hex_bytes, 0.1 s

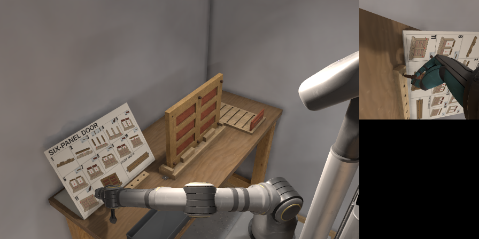R -272 922 827, 23 77 60, -94 0 35, 2, tips 13 29 104, 14 49 105, 5 36 57. Base. Camera 979, 0 56 83, 100 0 0

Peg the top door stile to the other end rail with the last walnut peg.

7FA7FF7F9800800800FE5800800800800800800800800800800800800
